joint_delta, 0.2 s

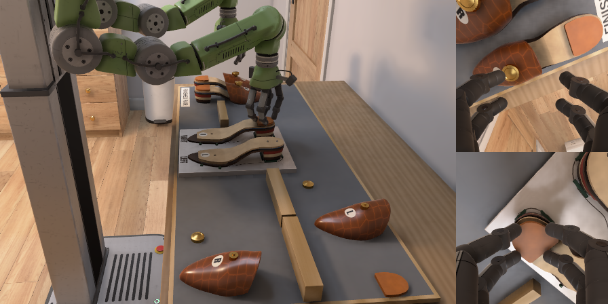R joints -18 -15 76 46 129 136 -80, 486 -64 87, 2 0 -100, -68 -73 -1, 26, tips 19 -19 145, 18 23 146, -18 21 146, -18 -22 146. L joints 28 -26 87 52 60 -148 6, 421 379 125, 0 0 -100, -89 45 0, 61, tips 19 38 146, 18 -38 146, -18 -39 147, -18 38 147. Torso joints 706. Base. Camera 281 -1136 565, 8 87 -48, 100 -9 1

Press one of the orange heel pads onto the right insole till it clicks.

R502507473503516478514485t500506498i500489497m500490497r500512496 L498506498495499500502499t500500500i500500500m500500500r500500500 T499 B500500500
